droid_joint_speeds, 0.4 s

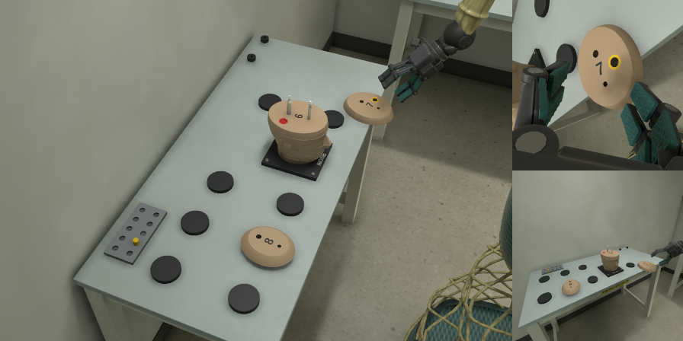R joints 160 37 -36 139 -72 29 -95, 505 -432 887, 61 32 -72, -63 -35 -69, 75. Torso joints 600. Base. Camera 482 945 1932, 21 -65 -73, -95 -31 0

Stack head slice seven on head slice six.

[-0.52, 0.51, -0.22, -0.12, -0.37, 1.48, -0.40, 0.33, -0.002, 0.000, 0.000, 0.000]
